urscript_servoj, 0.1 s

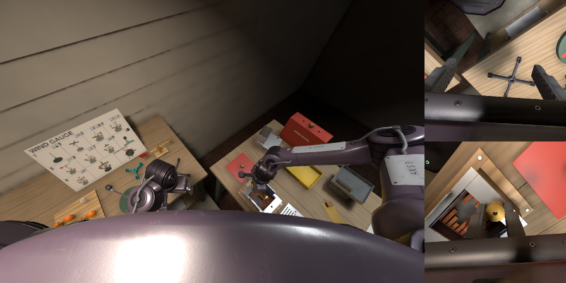R joints 71 42 -125 99 -44 -21 -129, 343 -212 78, -1 0 -100, 100 3 -1, 25. L joints -31 9 -16 135 -5 -103 23, 269 148 234, 0 0 -100, 0 100 0, 110. Torso joints 946. Base. Camera 123 0 843, 54 1 -84, 1 -100 0
servoj([1.2355, 0.7356, -2.1856, 1.7252, -0.7663, -0.3598, -2.2517]) # right
rq_move(197) # right
servoj([-0.5496, 0.1521, -0.2804, 2.3620, -0.0916, -1.7952, 0.4062]) # left
rq_move(0) # left
set_torso([0.946])
set_base([0.000, 0.000, 0.0000])

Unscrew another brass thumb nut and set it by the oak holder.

servoj([1.2429, 0.7463, -2.1777, 1.7422, -0.7805, -0.3619, -2.2302]) # right
rq_move(217) # right
set_base([0.000, 0.000, 0.0003])
